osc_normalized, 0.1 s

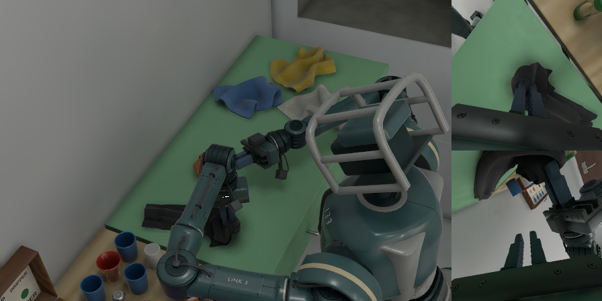R 450 -91 922, 53 85 0, -81 50 31, 13. L 404 10 850, -1 0 -100, 83 56 0, 7. Base. Camera -222 990 2174, 39 -62 -68, -88 -46 -8

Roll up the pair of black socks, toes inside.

[0.000, 0.000, 0.000, 0.000, 0.000, 0.000, 0.76, 0.003, 0.000, 0.005, 0.000, 0.000, 0.047, 0.89, 0.000, 0.000, 0.000]
